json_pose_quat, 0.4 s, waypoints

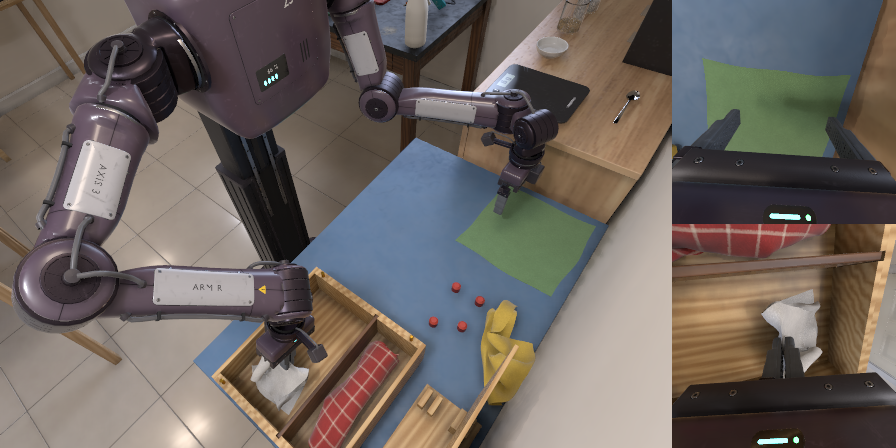R 333 -321 75, 0 -26 -97, 0 -97 26, 3. L 486 320 96, -1 2 -100, -1 100 2, 108. Base. Camera 648 -397 901, -45 39 -80, 75 65 -10
{"right": {"position": [0.333, -0.321, 0.075], "rotation": [0.131, 0.991, 0.001, -0.001], "gripper": 0.003}, "left": {"position": [0.486, 0.320, 0.096], "rotation": [0.004, 0.004, -1.000, -0.010], "gripper": 0.108}, "base": [0.000, 0.000, 0.000]}

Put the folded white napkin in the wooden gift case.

{"right": {"position": [0.334, -0.296, 0.044], "rotation": [0.213, 0.977, 0.001, -0.003], "gripper": 0.000}, "left": {"position": [0.486, 0.321, 0.096]}}
